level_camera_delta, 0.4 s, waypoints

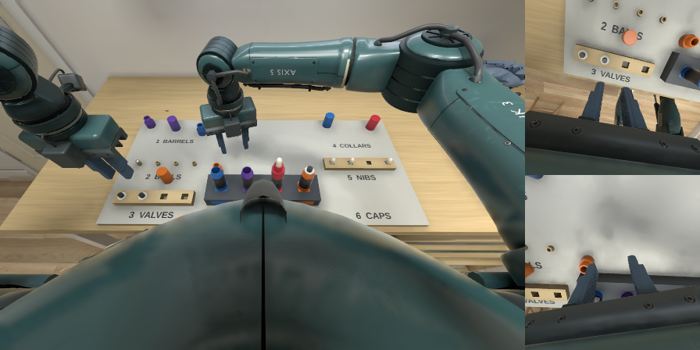R -71 390 339, 0 100 0, 96 0 27, 46. L -277 320 213, 1 100 1, 100 -1 1, 26. Base. Head 0 57. Camera 480, 0 84 54, 100 0 0

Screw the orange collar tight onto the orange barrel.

R448517473500492500500 L457534497500500501500 B500500500
